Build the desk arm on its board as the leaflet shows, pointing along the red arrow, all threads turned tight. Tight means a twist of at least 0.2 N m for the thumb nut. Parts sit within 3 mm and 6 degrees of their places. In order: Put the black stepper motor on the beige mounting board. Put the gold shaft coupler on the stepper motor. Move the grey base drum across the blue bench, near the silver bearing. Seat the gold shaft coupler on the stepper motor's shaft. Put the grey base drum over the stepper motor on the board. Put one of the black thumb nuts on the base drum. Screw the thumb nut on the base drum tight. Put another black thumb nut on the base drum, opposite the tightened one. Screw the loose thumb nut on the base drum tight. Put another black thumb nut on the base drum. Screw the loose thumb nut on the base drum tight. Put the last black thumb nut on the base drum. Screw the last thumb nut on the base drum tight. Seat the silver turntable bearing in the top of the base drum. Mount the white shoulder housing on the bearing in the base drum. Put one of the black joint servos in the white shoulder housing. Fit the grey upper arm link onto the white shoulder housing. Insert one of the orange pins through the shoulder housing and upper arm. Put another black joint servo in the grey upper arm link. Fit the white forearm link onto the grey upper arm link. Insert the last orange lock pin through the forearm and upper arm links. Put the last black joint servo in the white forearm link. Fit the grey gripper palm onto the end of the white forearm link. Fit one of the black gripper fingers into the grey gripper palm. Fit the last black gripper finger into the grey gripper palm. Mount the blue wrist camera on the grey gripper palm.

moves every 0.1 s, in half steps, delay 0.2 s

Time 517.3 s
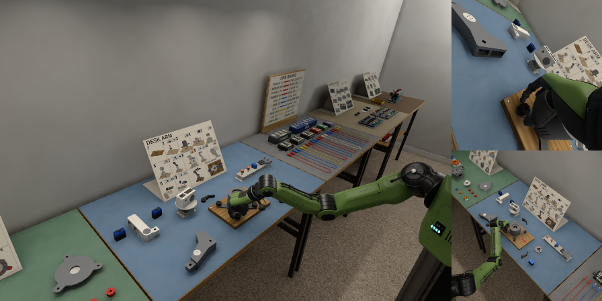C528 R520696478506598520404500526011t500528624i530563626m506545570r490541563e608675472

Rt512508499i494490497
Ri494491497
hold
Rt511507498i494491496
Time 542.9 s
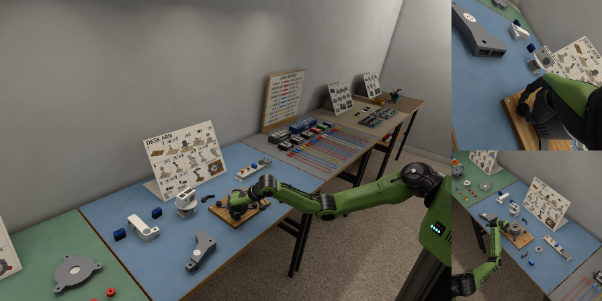C528 R520695478506598520404500526001t502535624i529558625m507544569r490542561e608675472

Rt511507498i494491496
Rt511508498i494491496
Rt512509497i494490496
Rt512510497i494490496
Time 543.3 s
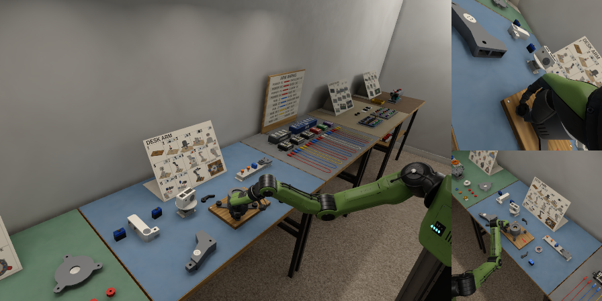C528 R520695478506598520404500526004t504533624i526560626m507544569r490542561e608675472

Rt512511496i494489495
Rt511511496i495487495
Rt509512496i497487496
Rt504498500i497500500
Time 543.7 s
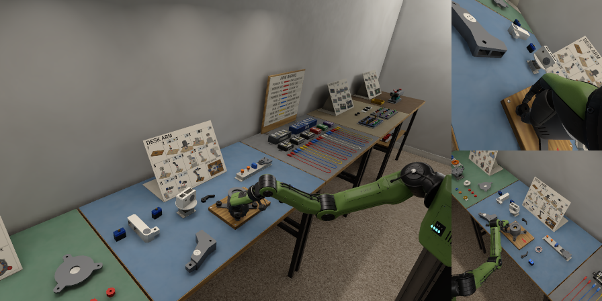C528 R520695478506598520404500526008t511531624i519564626m507544569r490542561e608675471

Rt503496500i498502500
Rt502494500i499503499
Rt498496500i502502499
Rt491499500i509500500
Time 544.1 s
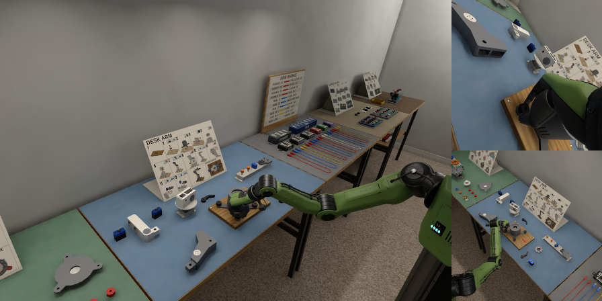C528 R520695478506598520404500526012t515529624i515566626m507544569r490542561e608675471

Rt485504500i514496500
Rt485507500i514493500
Rt492509500i507492500
Rt501511500i499490499
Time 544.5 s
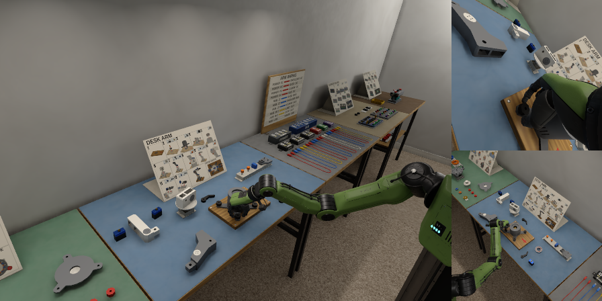C528 R520695478506598520404500527015t508526624i523567626m507544569r490542561e608675472

Rt509513499i494488497
Rt510512498i493487496
Rt510507499i494490497
Rt511507499
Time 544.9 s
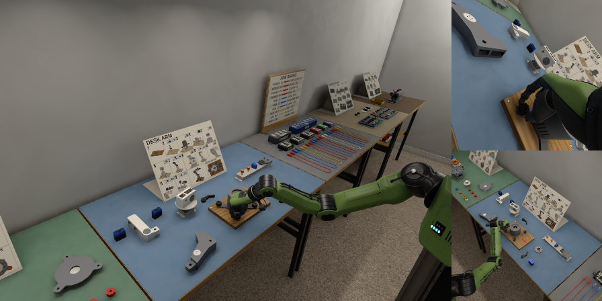C528 R520695478506598520404500526001t501535624i529559626m507544569r490542561e608675472

Rt512507498i494491496
Rt512508497i493490495
Rt513509497i493490495
Rt513510497i493489496
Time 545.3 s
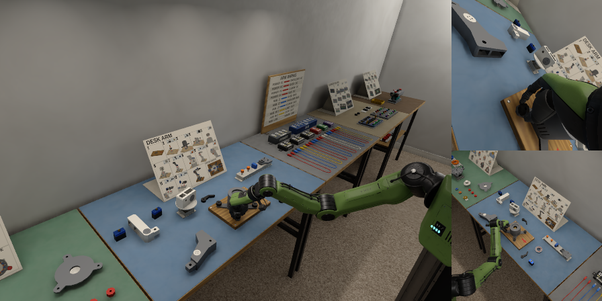C528 R520695478506598520404500526004t504534624i526561626m507544569r490542561e608675472

Rt513511497i494488496
Rt513512496
Ri499487496
Rt508497500i499502500
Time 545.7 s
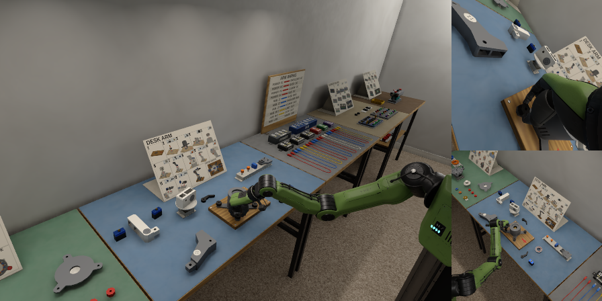C528 R520696478506598520404500526008t509531624i517564626m507544569r490542561e608675471

Rt507495500i499505500
Rt503495500
Rt494498500i506502500
Rt486502500i512497500
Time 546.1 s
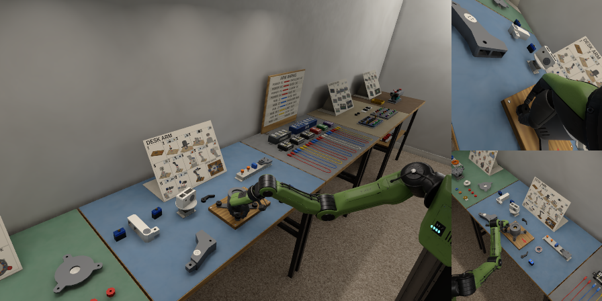C528 R520695478506598520404500526014t517527624i515567626m507544569r490542561e608675471

Rt484506500i515493500
Rt489508500i510492499
Rt498510500i502491499
Rt506512499i495489497
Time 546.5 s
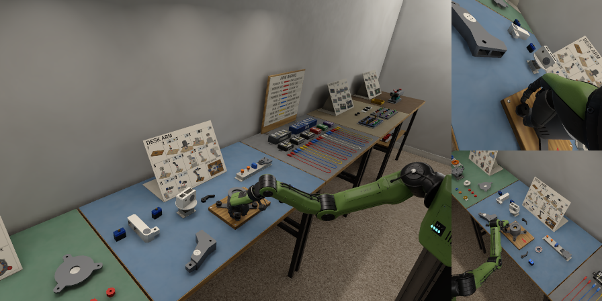C528 R520695478506598520404500527011t502528624i529564626m507544569r490542561e608675472

Rt510513498i493487496
Rt510507499i494490497
Rt511507499i495491497
Rt511507499i494491497
Rt512507498i493491496
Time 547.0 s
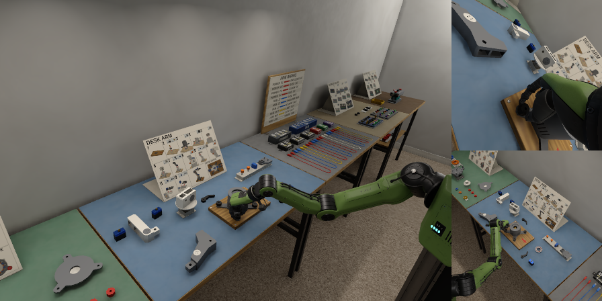C528 R520695478506598520404500526001t502536624i528559626m507544569r490542561e608675472

Rt514508498i493491496
Rt515508497i493490496
Rt516509497i494490496
Rt516511497
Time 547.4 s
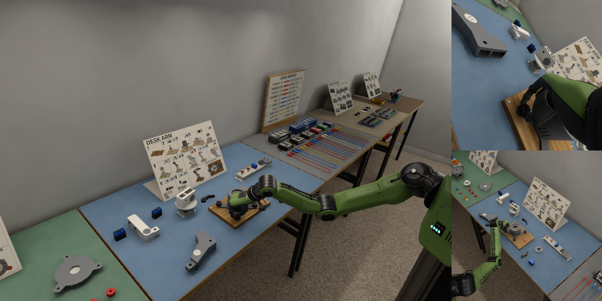C528 R520696478506598520403500526004t502533623i523561626m507544569r490542561e608675471

Rt516512497
Rt513498501i497502500
Rt513495501i497505500
Rt512495501i497505500
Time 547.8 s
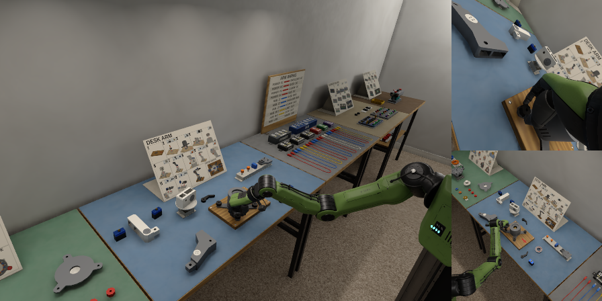C528 R520696477506598520403500526007t504531623i518562626m507544569r490542561e608675471

Rt499497500i502502500
Rt490500500i510499500
Rt484505500i514495500
Rt486507500i514493500
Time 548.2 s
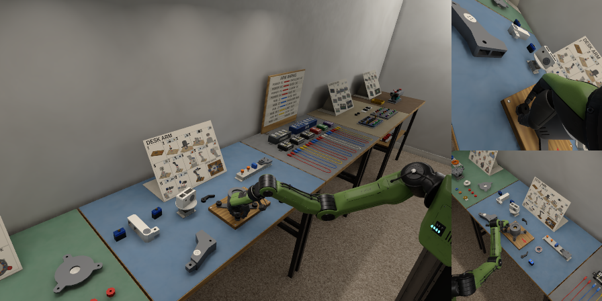C528 R520695478506598520404500526015t516526624i515568626m507544569r490542561e608675472

Rt494509500i506492499
Rt503511499i498490498
Rt509513499i493487497
Rt511508499i493489497
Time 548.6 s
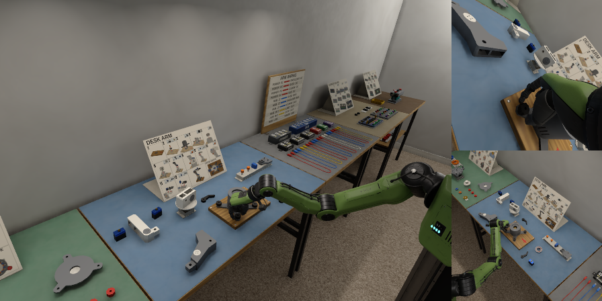C528 R520695478506598520404500527006t499531624i531561626m507544569r490542561e609675472

Ri494490497
Rt511507499
Rt512507498i494490496
Rt513508498i493491496
Rt514508497i493491495
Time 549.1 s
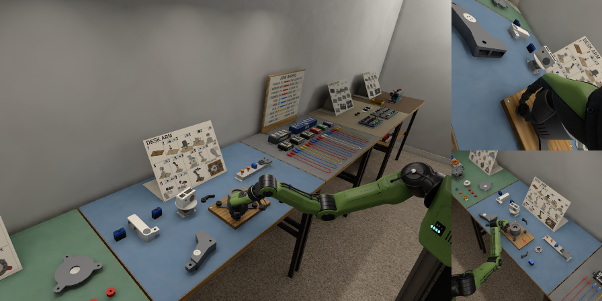C528 R520695478506598520404500526002t502535624i527559626m507544569r490542561e608675472

Rt515509497i493490496
Ri494489496
Rt516511497
Rt513510498i499488497
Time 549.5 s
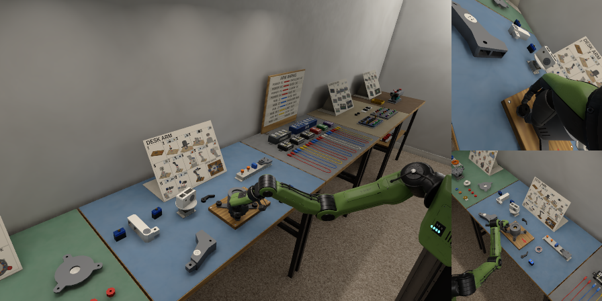C528 R520696478506598520403500526005t503533623i521562626m507544569r490542561e608675471

Rt513505499i499494498
Rt513497501i498502500
Rt513494501i497506500
hold
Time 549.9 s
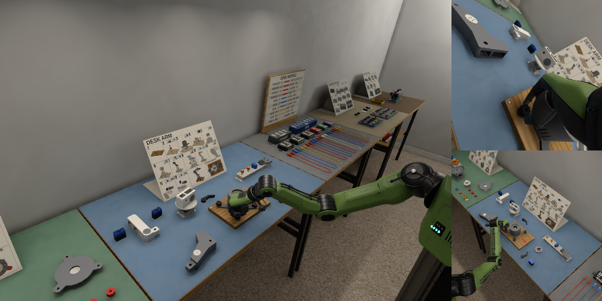C528 R520696477506598520403500526008t504531623i517563626m507544569r490542561e608675471

Rt502497500
Rt499499500
Ri501500499
Rt500501500i500500499
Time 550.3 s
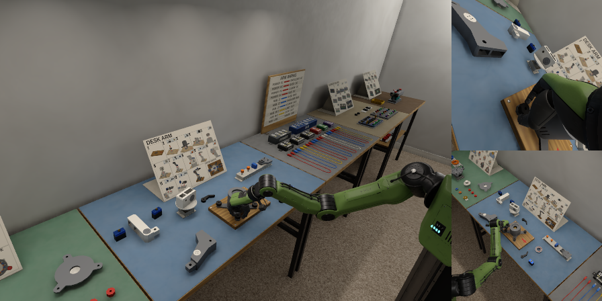C528 R520695478506598520404500526016t517525624i515568626m507544569r490542561e608675472

Rt499500501m500500502r500499503
Ri500501500r500499504
Rt499497500i500503500r500498504
Rt500496500i500504500m499500502
hold
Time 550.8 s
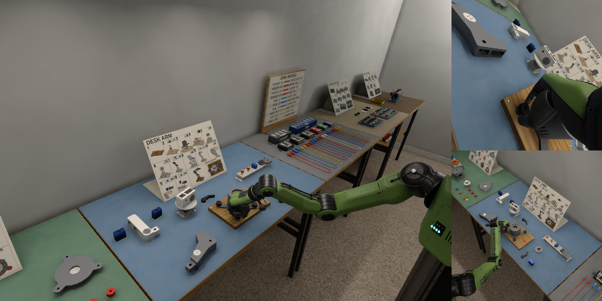C528 R520695478506598520404500527017t515525624i515569625m507544570r490541564e609675472

Rm500500502
Rm500500502
hold
Rm500500502
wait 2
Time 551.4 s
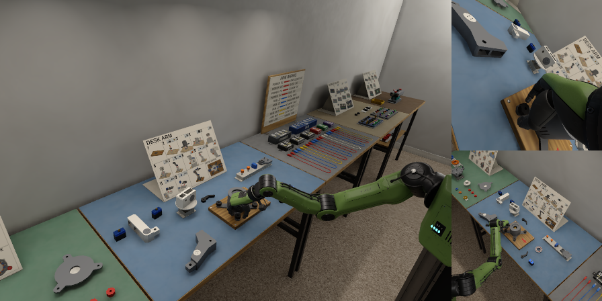C528 R520695478506598520404500527022t515521624i515573625m506544574r490540566e608675472

R500498500
R500492500e498492500
R500482500e500482500
R500470500e500470500
R500460500e500460500
R500452500e498454500
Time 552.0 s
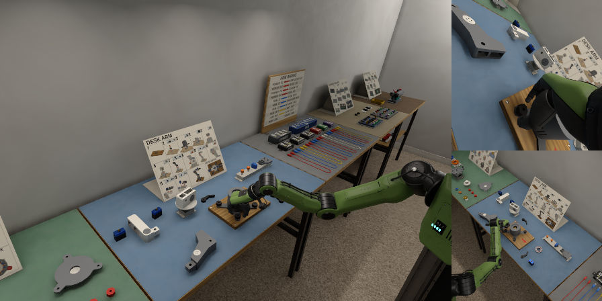C528 R520693478506598520404500527023t515521624i515573625m506544574r490540566e608674472

R500444500e496450500
R500448498e498452500
R500450498e498452500
R500454500e500454500
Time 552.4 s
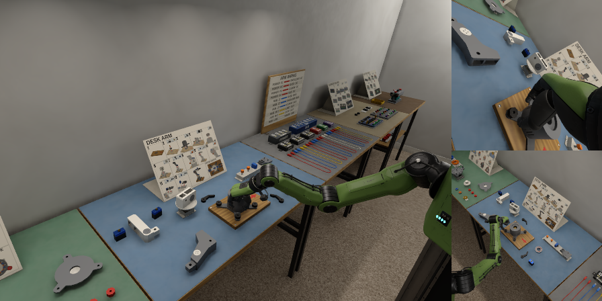C528 R520683478506598520404500527023t515521624i515573625m506544574r490540566e608665472

R500454500e500454500
R500454500e500454500
R500454500e500454500
R500454500e500454500
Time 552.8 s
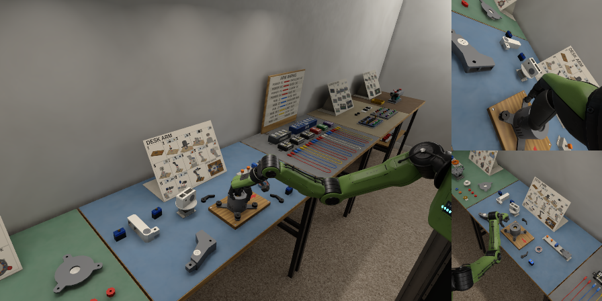C528 R520674478506598520404500527023t515521624i515573625m506544574r490540566e608655472

R500454500e500454500
R500454500e500454500
R502456500e500456500
R502456500e500456500
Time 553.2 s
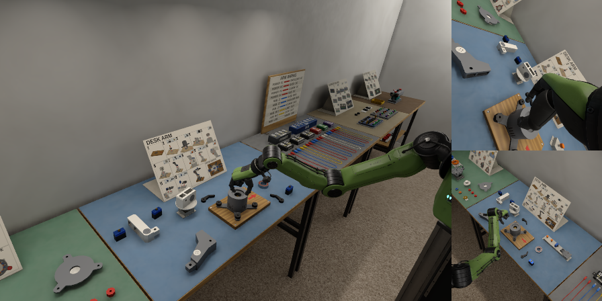C528 R520665478506598520404500527023t515521624i515573625m506544574r490540566e608646472

R500456500e500456500
R500454498e498454500
R500454498e500454500
R500454498e500454500
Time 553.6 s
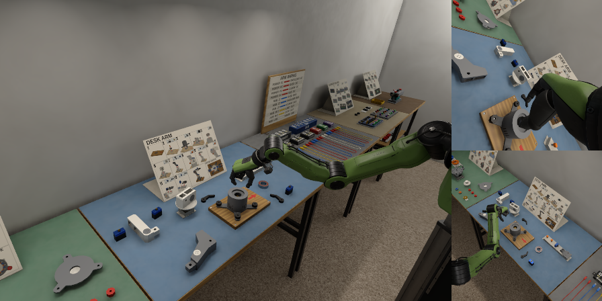C528 R520656478506598520404500527023t515521624i515573625m506544574r490540566e608636472

R500456500e500454500
R500464500e502458500
R500476500e504466500
R500488500
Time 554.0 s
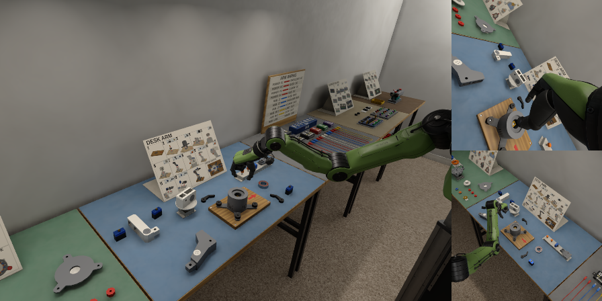C528 R520645478506598520404500527023t515521624i515573625m506544574r490540566e608627472

hold
hold
hold
hold
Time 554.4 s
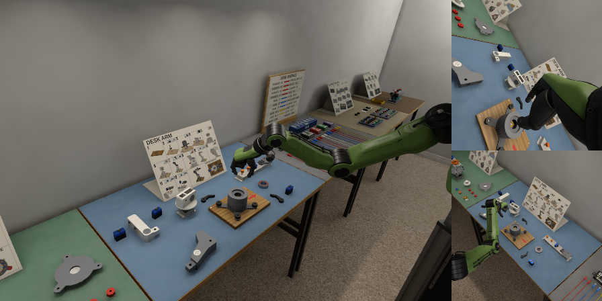C528 R520643478506598520404500526023t515521624i515573625m506544574r490540566e609623472

hold
Rt500498500i500502501m500500501
Rt500491501i501511502m499501513
Rt500479501i502521501m498514534
Rt500472499i505526499m497544547
Rt500476497i504520497m500554536
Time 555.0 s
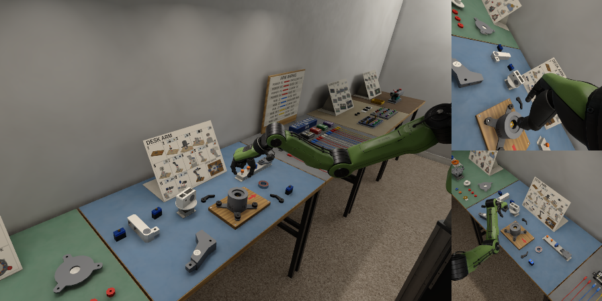C528 R520643478506598520404500526026t515519625i515577626m506543577r490540566e608623472

Ri507512497m502548516
Rm503526503
Rm501511500
Rt500499500m500504500
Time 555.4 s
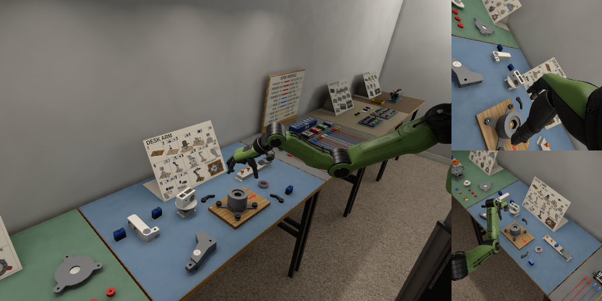C528 R520643478506598520404500527093t515490623i520601626m505595625r490540566e608623472

hold
hold
hold
R507516513496512498500t500511502i500497500m500494500
R516532527492524497500t500510502i500491500m500488500
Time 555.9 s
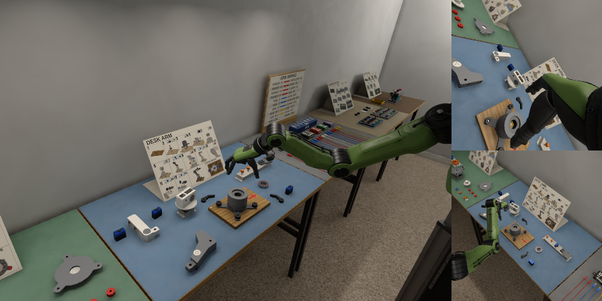C528 R520643478506598520404500527096t515488623i524601626m506606625r490540566e608623472

R521546540490534497500t500509501
R523550546490536497500t500505500m500495500
R523552548490538497500t500504500i500501499m500496500
R525552548492538499500
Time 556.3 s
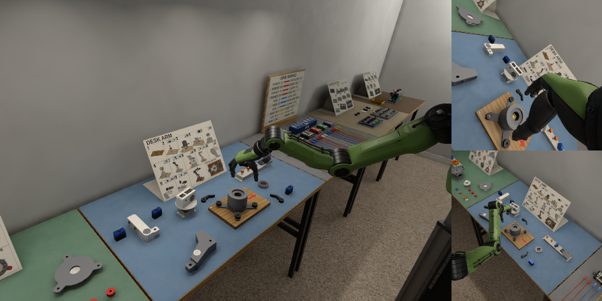C528 R523650484510599513410504543080t515498625i523592626m506595625r490540566e610624474

R527548550492540499500t500507501i500498500m500495500r500500498
R531546550494540500500t500502500i500501500m500499500r500500501
R531544550494540500500t500506500i500498500m500498500r500500499
R533544552496538502500t500497500i500501500m500501500r500500501
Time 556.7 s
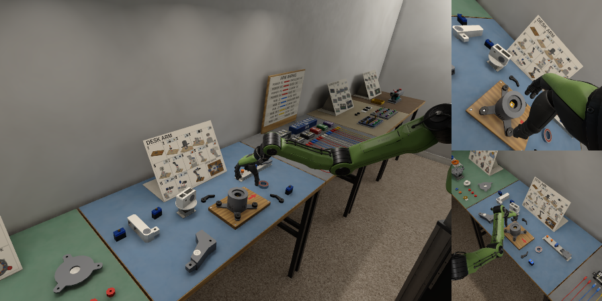C528 R528660493514599503425508566073t515504625i523592626m506591625r490540565e613625478

R533542552498538502500t500497500
R534542554498540502500
R536538555500540502500
R538536555500540504500
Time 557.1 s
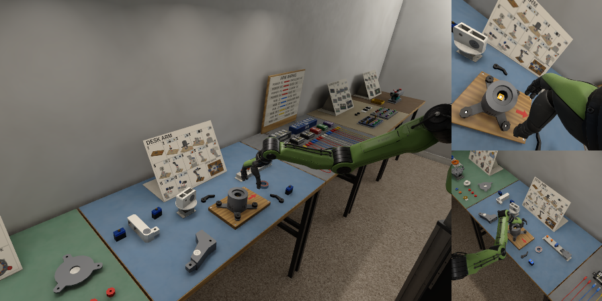C528 R535669503513599497446509583074t515502625i523592626m506591625r490540566e617626483

R540534557502538504500
R540534557504538504500
R542532557504538504500
R544528557506540504500
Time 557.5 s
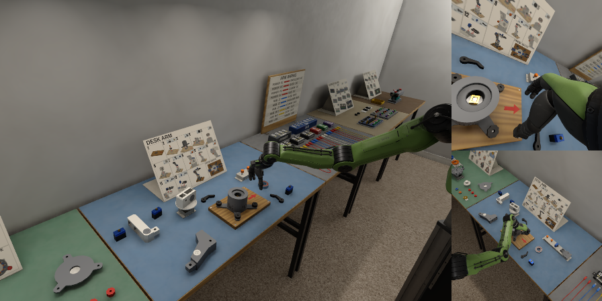C528 R542677515509599494471508595075t515502625i523593626m506592625r490540566e620626487

R544526557506538506500
R546526557508538507500
R544520555508536507500
R541516549508532505500
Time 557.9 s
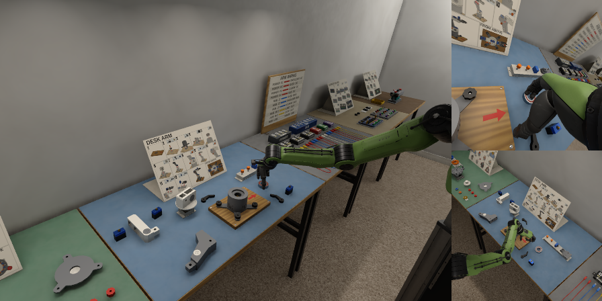C528 R551683526504600496498504600075t515502625i523593626m506592625r490540566e623626491

R526508530506520502500
R511502511
R502500500
hold
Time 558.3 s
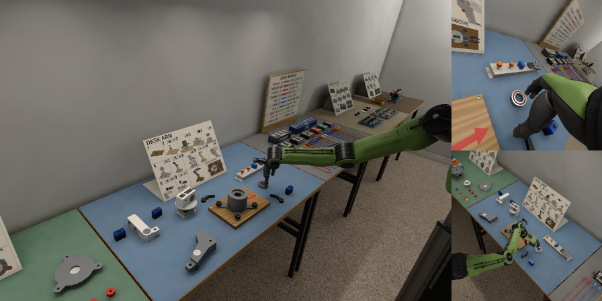C528 R557686535500600500517500599075t515502625i523593626m506592625r490540566e625625494

B501500499
B510500490
B525499474
R498502500 B538499458
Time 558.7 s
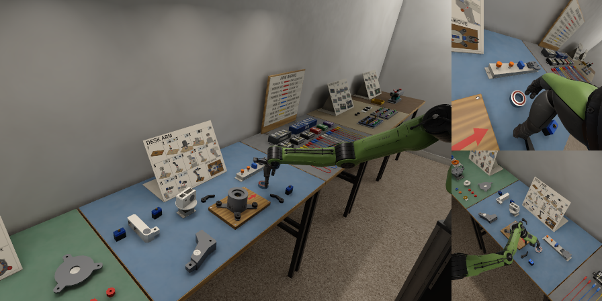C528 R557686535500600500517500599075t515502625i523593626m506592625r490540566e625626494

R494506502 B543498454
B537499461
B523499476
R506494498
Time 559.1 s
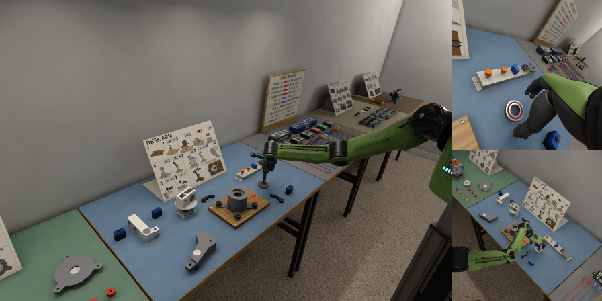C528 R558687547501600500528500596075t515502625i523593626m506592625r490540566e621626498

R506492496
hold
hold
R496504500
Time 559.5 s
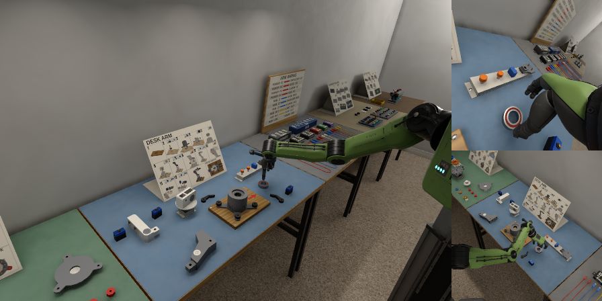C528 R558686550500600500530500595075t515502625i523593626m506592625r490540566e619626500

hold
hold
hold
hold
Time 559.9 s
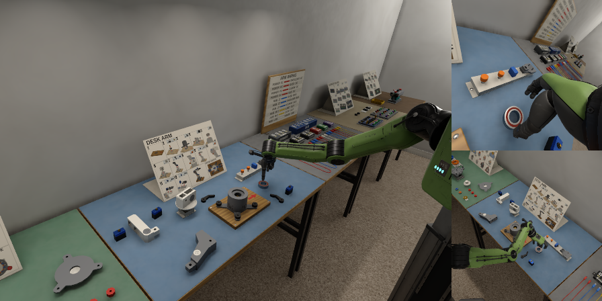C528 R557686550500600500530500595075t515502625i523593626m506592625r490540566e619626500

hold
R500524500500486500500
R500546500500472500500
R502558498500466500500
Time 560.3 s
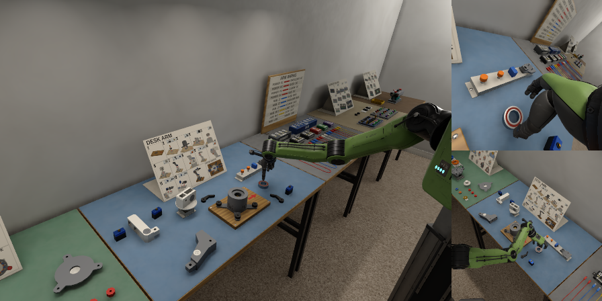C528 R557687550500600500530500596075t515502625i523593626m506592625r490540566e619626500

R500554500500468500500
R500548498500472500500
R500538498500478502500
R498520498500486502500
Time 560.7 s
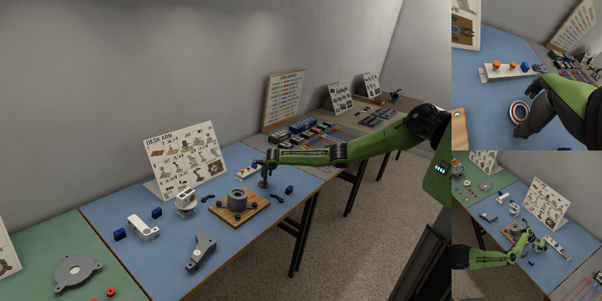C528 R558698550501600500507500600075t515502625i523593626m506592625r490540566e623629499

R500506500
hold
hold
hold
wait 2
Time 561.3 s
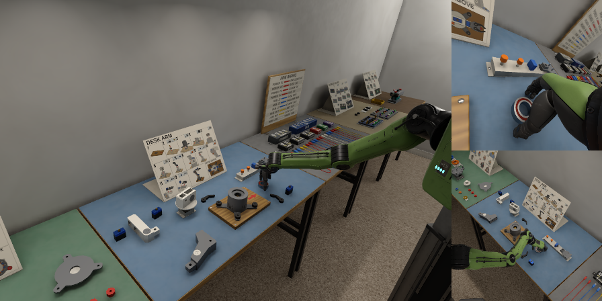C528 R558702550500600500499500600075t515502625i523593626m506592625r490540566e624630498

Rt500503500i500497500m500495500
hold
Ri500497500m500495500
Rt500503500i500497500m500495500
Ri500497500m500495500
Rt500503500i500497500m500495500
Rt500503500i500497500m500495500
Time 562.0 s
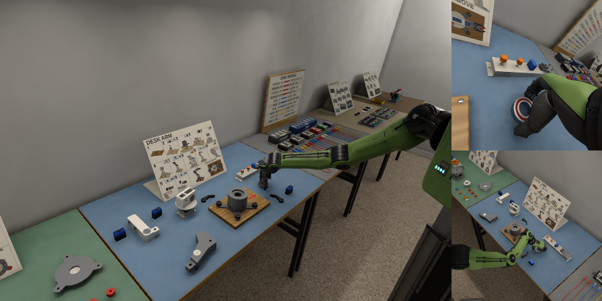C528 R558702550500600500499500600066t515505625i523588626m506585625r490540566e624630498

Ri500497500m500495500
Rt500503500i500497500m500495500
Rt500503500i500497500m500495500
Ri500496500m501500500
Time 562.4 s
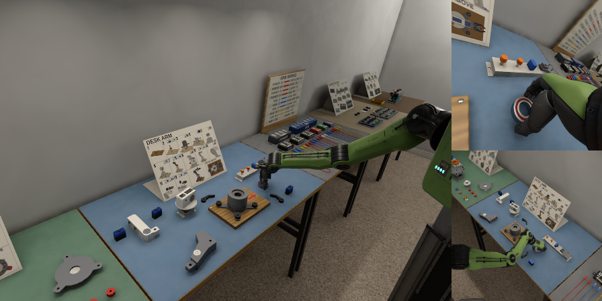C528 R558702550500600500499500600059t515508625i523585626m506579626r490540566e624630498

Rt500503500i500496500
Rt500499500i500496500
Ri500495500
Ri500495500
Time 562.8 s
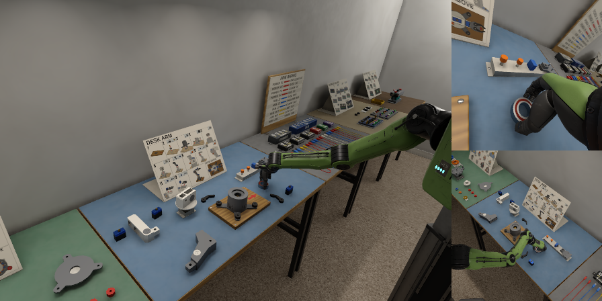C528 R558702550500600500499500600054t515511625i523580626m507578626r490540566e624630498

Ri500494500
Rt500507499i500497499m499496499
Rt501515499i500494499m499492498r500500497
Rt501522497i499492498m499490497
Ri499490499r500500497
Rt501521497i499487498m500489498r500500497
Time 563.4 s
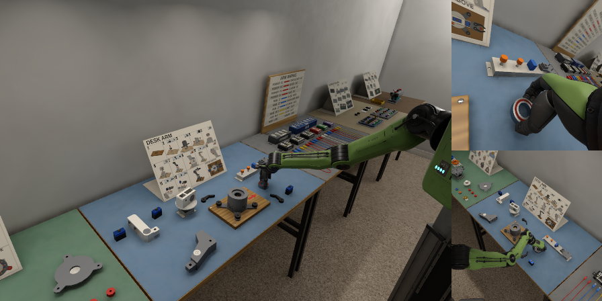C528 R558702550500600500499500600051t515510625i524576626m506577625r490540566e624630498

hold
Rr500500497
Rr500501497
hold
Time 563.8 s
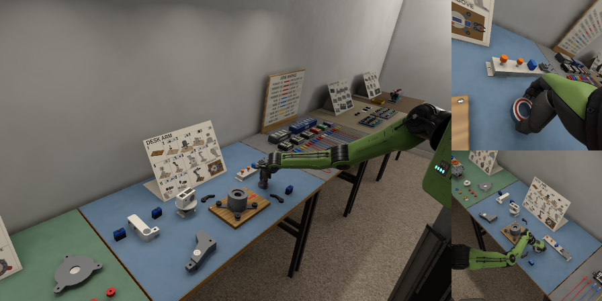C528 R558702550500600500499500600049t515512624i524576626m506575625r490540561e624630498

R498490498500504500500
R494474496500510500500r500501498
R481458483500506500500
R466450466500490498500
